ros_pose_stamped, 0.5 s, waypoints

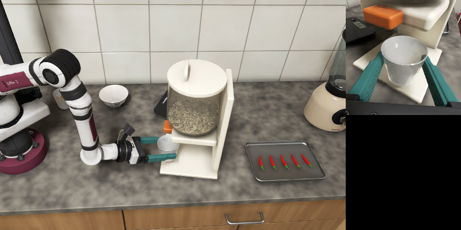R 392 315 74, 44 85 -29, 89 -46 0, 63. Camera 799 -169 808, -46 57 -68, 76 65 3
pose: {position: {x: 0.3917, y: 0.3146, z: 0.0737}, orientation: {x: -0.686, y: -0.421, z: -0.507, w: 0.309}}
gripper: {position: 0.0633}

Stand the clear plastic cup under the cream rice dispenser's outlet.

pose: {position: {x: 0.4260, y: 0.3788, z: 0.0573}, orientation: {x: -0.712, y: -0.375, z: -0.526, w: 0.276}}
gripper: {position: 0.0611}
